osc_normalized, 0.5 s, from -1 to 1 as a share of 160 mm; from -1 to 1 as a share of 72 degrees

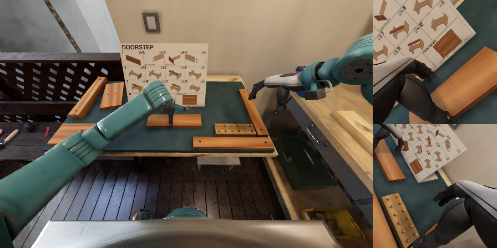R 455 -268 211, 0 0 -100, 90 43 0, 87, tips 15 -4 124, 22 98 125, 4 98 125. L 532 68 78, 0 0 -100, -100 -1 0, 88, tips 15 5 124, 21 -98 125, 4 -98 125. Base. Head 0 52. Camera 134 0 509, 62 0 -78, 0 -100 0

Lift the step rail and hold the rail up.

[0.000, 0.000, 0.000, 0.000, 0.000, 0.000, -0.82, 0.000, 0.000, 0.000, 0.000, 0.000, 0.000, 0.000, 0.000, 0.000, 0.001, 0.004, -0.215, 0.000, 0.000, 0.000, -0.84, 0.000, 0.000, 0.000, 0.000, 0.000, 0.000, 0.000, 0.000, 0.000, 0.000, 0.000, 0.000, 0.000, 0.000]
